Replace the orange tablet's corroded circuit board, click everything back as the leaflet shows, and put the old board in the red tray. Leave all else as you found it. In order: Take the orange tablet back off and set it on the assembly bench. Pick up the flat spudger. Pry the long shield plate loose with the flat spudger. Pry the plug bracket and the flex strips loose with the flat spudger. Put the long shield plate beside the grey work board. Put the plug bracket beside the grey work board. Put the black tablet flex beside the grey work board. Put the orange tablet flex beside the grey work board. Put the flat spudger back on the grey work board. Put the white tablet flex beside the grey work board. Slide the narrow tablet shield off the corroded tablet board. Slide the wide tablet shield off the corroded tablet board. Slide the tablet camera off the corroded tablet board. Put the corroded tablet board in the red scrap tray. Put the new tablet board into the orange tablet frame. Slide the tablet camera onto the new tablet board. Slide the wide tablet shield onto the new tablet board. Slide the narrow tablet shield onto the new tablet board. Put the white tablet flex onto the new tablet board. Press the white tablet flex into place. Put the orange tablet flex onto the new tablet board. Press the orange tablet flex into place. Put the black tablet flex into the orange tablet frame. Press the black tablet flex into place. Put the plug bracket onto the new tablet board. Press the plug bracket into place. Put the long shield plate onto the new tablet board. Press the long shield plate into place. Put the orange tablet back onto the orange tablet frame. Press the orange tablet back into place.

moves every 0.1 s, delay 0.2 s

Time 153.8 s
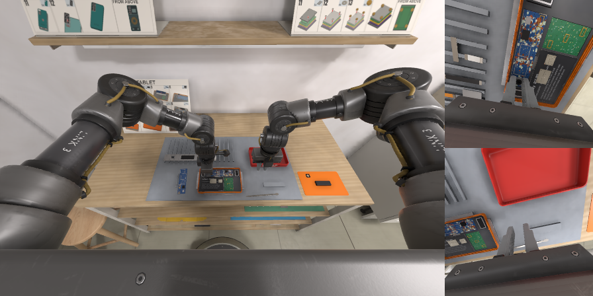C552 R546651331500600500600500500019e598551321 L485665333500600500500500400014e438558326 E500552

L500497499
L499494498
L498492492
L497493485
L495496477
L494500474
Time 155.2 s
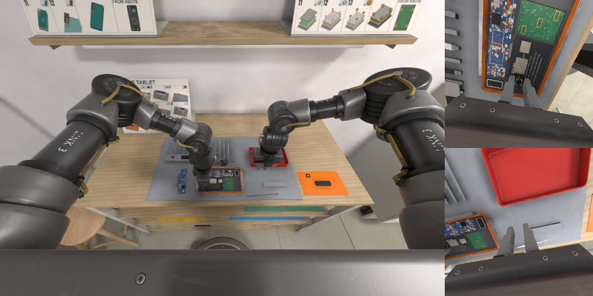C552 R546651331500600500600500500019e598551320 L483665321500600500500500400019e435558326 E500552

R492501500 L500495500
R483502500 L498490500e498490500
R468504500 L491484499500499500500e491484501
R455506501 L480482498e479482500
R445509500 L465487494499498500500e466488498
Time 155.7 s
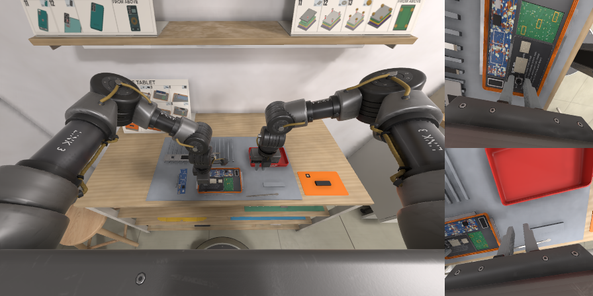C552 R543652331500600500600500500019e595552321 L482664321500600500500500400021e434557326 E500552

R442506503 L453490494500497500500e453489494
R443508501 L446497492500497500500e447496491
R448507500 L448499492500497500500e444505488
R460504501 L461498495e454506488
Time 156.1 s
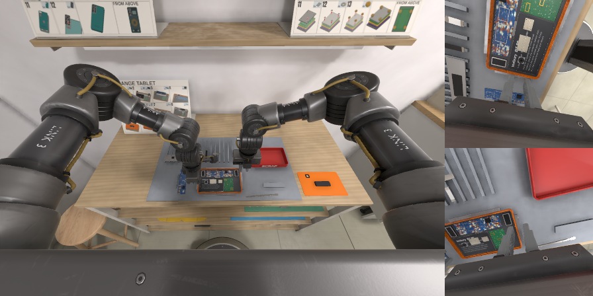C552 R523655332500600500600500500019e576556325 L470658320500600500503500400021e422552325 E500552

R473504501 L474499496499498500500e470504491
R488503500 L487499498
R497501500 L496500499
hold
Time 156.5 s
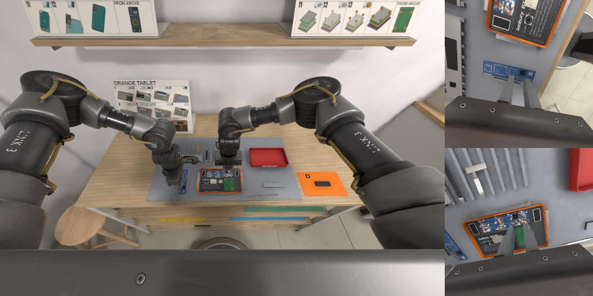C552 R507657332500600500600500500019e560559326 L454658318500600500506500400021e405553321 E500552

hold
hold
R500504502 L501504498501500499500
R500509505500499500500 L504510497
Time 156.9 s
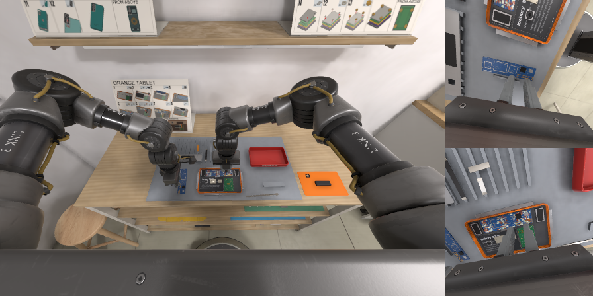C552 R505657332500600500600500500019e559559325 L453657318500600500507500400021e403552320 E500552

R502515509 L507516496500501498500
R502518510 L509519496500501498500
R502518507 L507518497500500498500
R500514503 L504514498
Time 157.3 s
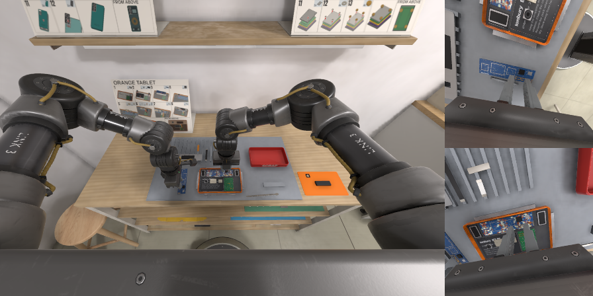C552 R506660334500600500600500501019e558561325 L454661317501600500506500400021e404555321 E500552

R500509501 L501509500
R500505500 L501505499
hold
hold
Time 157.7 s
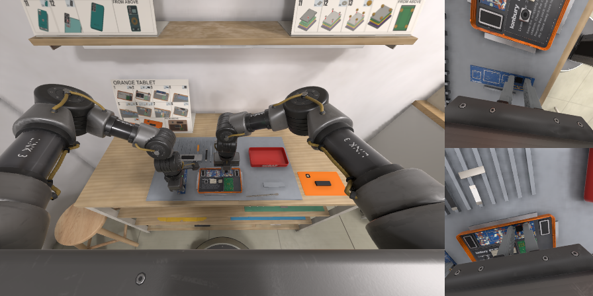C552 R506666336500600500600500501019e557565325 L456667316503600500506500400021e405561321 E500552

R500501500500500500494 L500502500500500499494
hold
R500501500499500501494
L500502500500500500495
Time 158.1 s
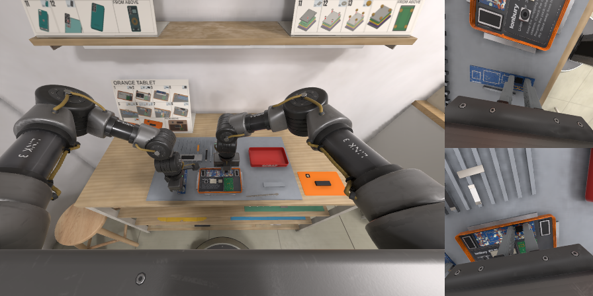C552 R506666336500600500600500501016e557565325 L456667316503600500506500400021e404561321 E500552

R500501500500500500500
hold
R500501500500500500496
R500500500500500500504 L500501500500500500496
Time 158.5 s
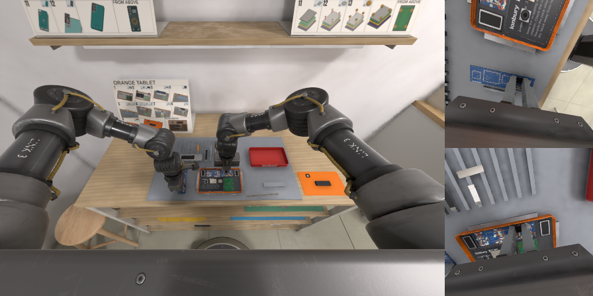C552 R506666336500600500600500501013e558565325 L456667316504600500506500400014e404561321 E500552

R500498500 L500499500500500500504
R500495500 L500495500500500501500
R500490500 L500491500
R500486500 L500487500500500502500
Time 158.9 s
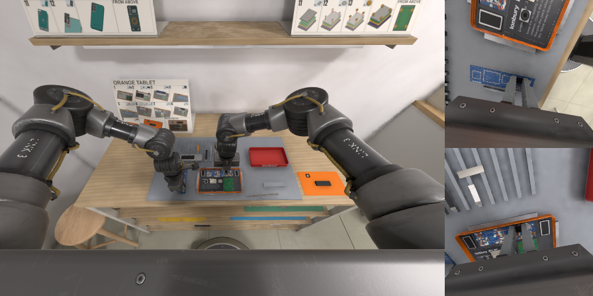C552 R506666336500600500600500501013e558565325 L456666316504600501506500400013e404561320 E500552

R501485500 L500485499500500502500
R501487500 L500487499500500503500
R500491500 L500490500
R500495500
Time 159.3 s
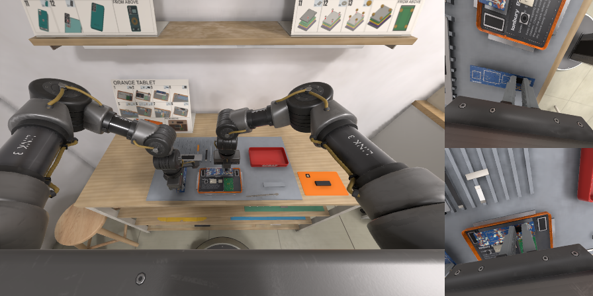C552 R506660336500600500600500501014e558562325 L456661316501600501506501400013e405557321 E500552

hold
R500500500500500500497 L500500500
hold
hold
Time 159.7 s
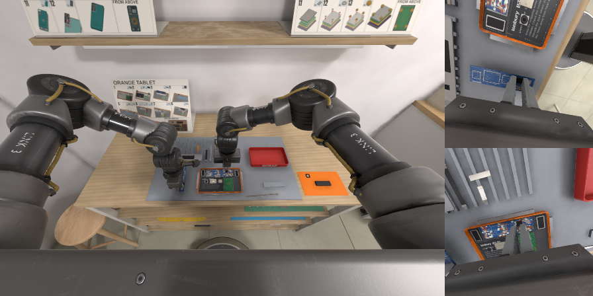C552 R506659336500600500600500501007e559560325 L456660316500600501506501400013e406555322 E500552

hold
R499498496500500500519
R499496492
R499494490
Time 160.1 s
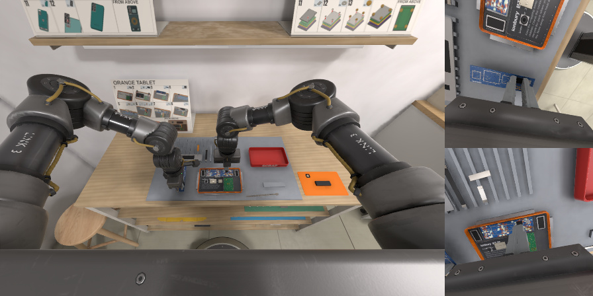C552 R506659336500600500600500501000e559560325 L456660316500600501506501400013e406555322 E500552

R499495491
R499497494500501500500
hold
hold
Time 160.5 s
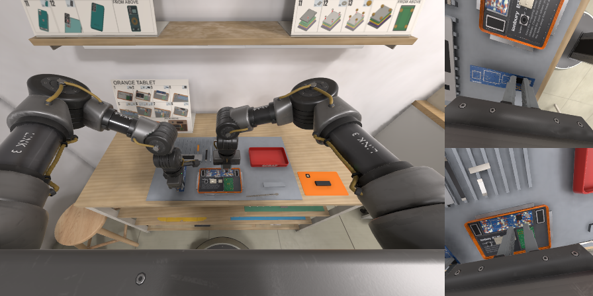C552 R506657333500600500600500501019e559559325 L456660316500600501506501400013e406555322 E500552

hold
R500504502
R501509505
R501515509
R501518510500499500500
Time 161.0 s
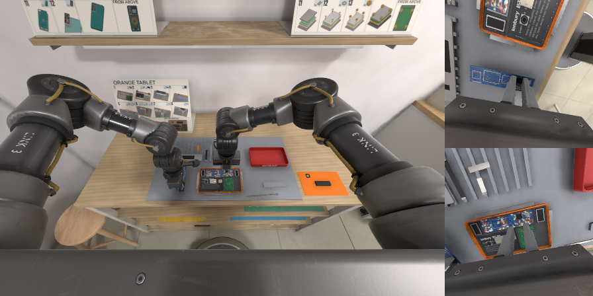C552 R506657332500600500600500500019e559560325 L456660316500600501506501400013e406555322 E500552

R501517507
R501513503
R500509501
R500506500
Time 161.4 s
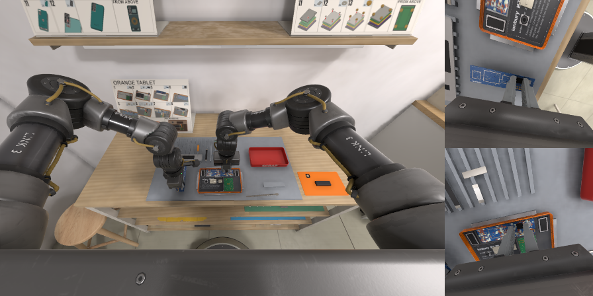C552 R506664336500600500600500501019e558564325 L456660316500600501506501400013e406555321 E500552

hold
hold
R500503500500500500494
hold
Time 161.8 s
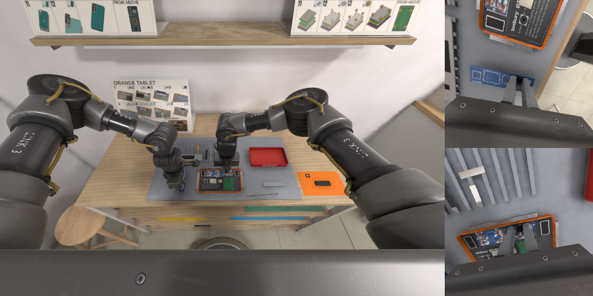C552 R506665336500600500600500501019e557566325 L456660316500600501506501400013e406555322 E500552

hold
R500502500500500500495
hold
hold
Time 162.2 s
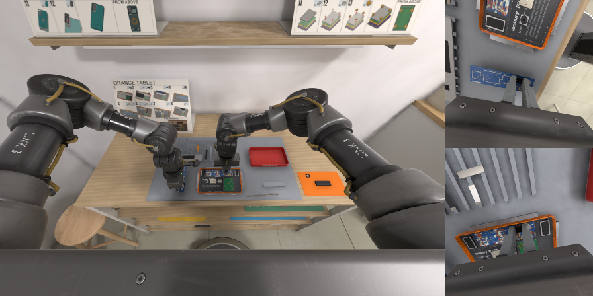C552 R506666336500600500600500501014e558566325 L456660316500600501506501400013e406555322 E500552

R500501500
R500499500
R500497500
R500493500
R500488500
R500485500
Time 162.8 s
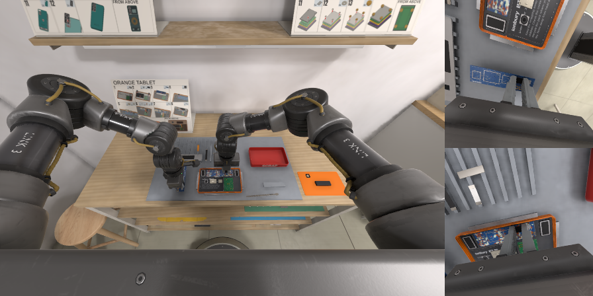C552 R506666336500600500600500501013e558566325 L456660316500600501506501400013e406555322 E500552

R500486500
R500488500
R501492500
hold
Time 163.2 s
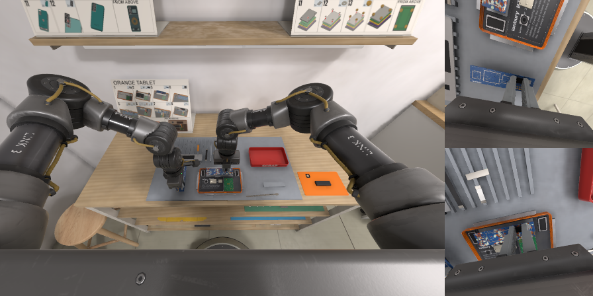C552 R506661336500600500600500501013e559562325 L456660316500600501506501400013e406555322 E500552

hold
hold
R503497501 L506500502500495500500
R509494502 L513500505500489500500
R521490506 L525500509500478500500
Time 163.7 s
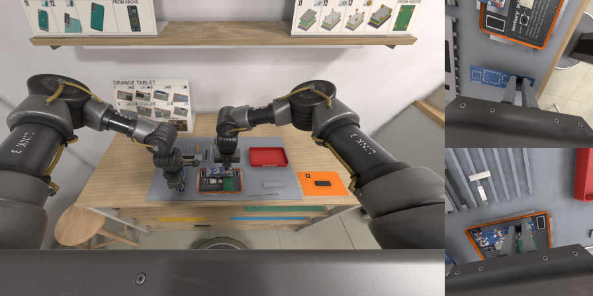C552 R506659336500600500600500501013e559561325 L456660316500600501506501400013e406555322 E500552

R532489510 L536500513500470500500
R542490514 L543500516500464500500
R547494515499501500500 L546500517500462500500
R551497517e540490497 L547500518500460500500
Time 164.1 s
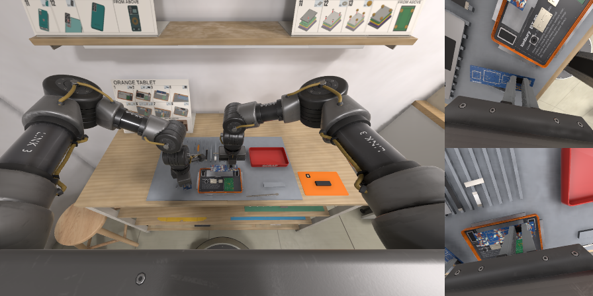C552 R514655338500600500600500501013e567558326 L465660319500600500533500405013e415557324 E500552

R552498518 L547501518501459500500
R553498518 L547501518501459500500
R553499518 L546501517501460500500
R553499519 L544500517500462499500
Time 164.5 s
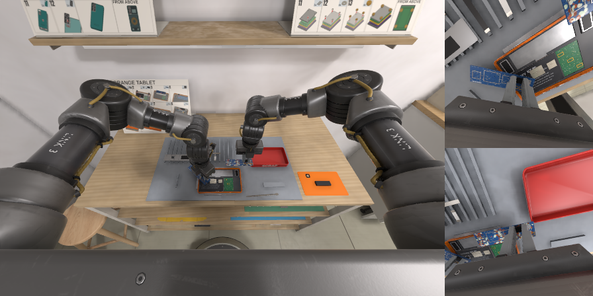C552 R530654344500600500600500500013e582554325 L480660325499600500572500430013e431561326 E500552

R553499519 L541500516500465499500
R550499518 L530500512500473500500
R545499515 L520500508501482500500
R534499512 L510500503501491500500
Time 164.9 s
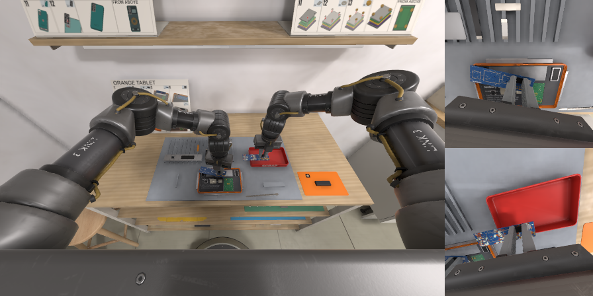C552 R554653352500600500600500500013e596553321 L500660333500600499599500483013e446566325 E500552

R522499507
R510499504
hold
hold
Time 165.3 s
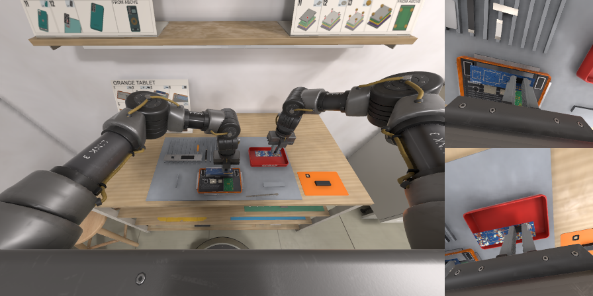C552 R568653357500600500600500500013e604552318 L506660335500600500600500500013e452567324 E500552

hold
R501505500 L500503500498499501500
R501511501 L500507500496499501500
R501520501 L500511500495499502500
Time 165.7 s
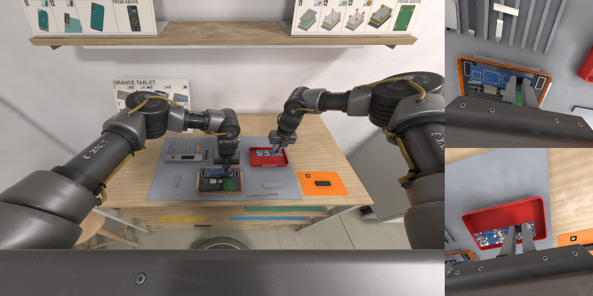C552 R569653357500600500600500500013e604552318 L506660335500600500600500500013e452567324 E500552

R500525501e493515503 L500511500495499502500
R500524501e493513502 L499508500
R500518500 L499504500
R500510500 L499502500
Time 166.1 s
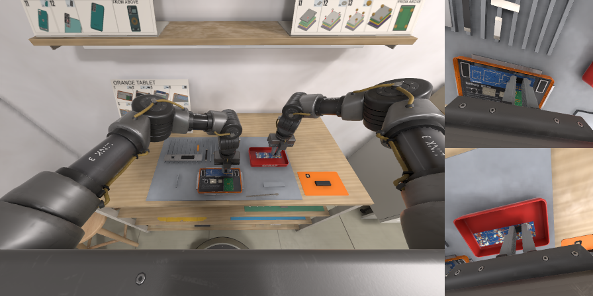C552 R570660358500600499600500500013e603557319 L506664335497600494600503501013e455569323 E500552

R499506499501500500511
L501500500
R500500500 L503499502
R501495500 L503499503
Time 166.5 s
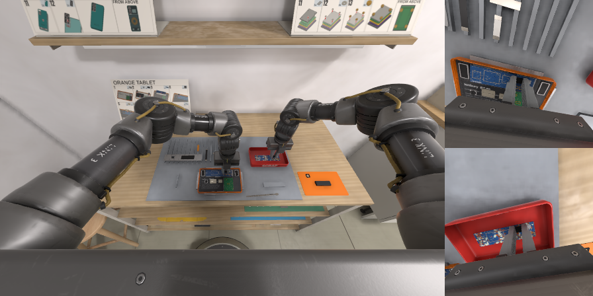C552 R570665358500600500600500500013e601560319 L506665335497600493600503502013e456570323 E500552

R501489500 L502500503
R500479499 L501501501503500499500
R501472498500500500540 L500502501506500498500e492497502
R508472494500500500540 L500502500506500498500
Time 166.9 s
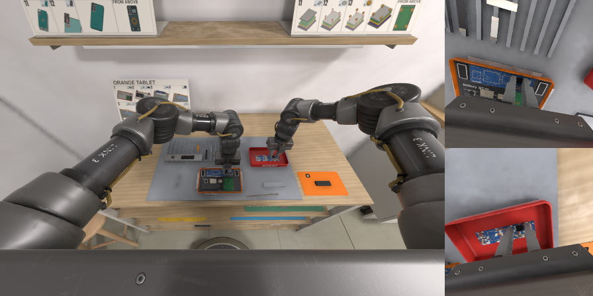C552 R570664358500600500600500500024e602559319 L506665335497600492600503501013e457570322 E500552

R516477487499500500540 L499502500504500499500
R528487478499500500533
R537493471
R543499465
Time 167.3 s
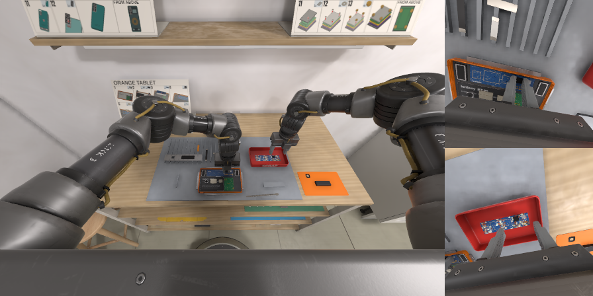C552 R572654356500600501600500500060e608552317 L507666336499600499600501501013e455570323 E500552

R544499464
R544500464
R544500464e544503461
R545501463
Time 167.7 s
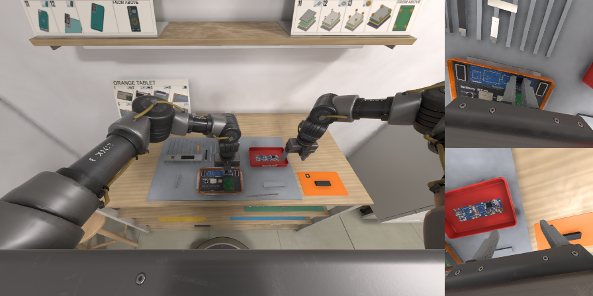C552 R586652345500600500600500500086e625549306 L506666336499600500600501501013e454570323 E500552

R545501464
R543500466
R539500468
R529500476
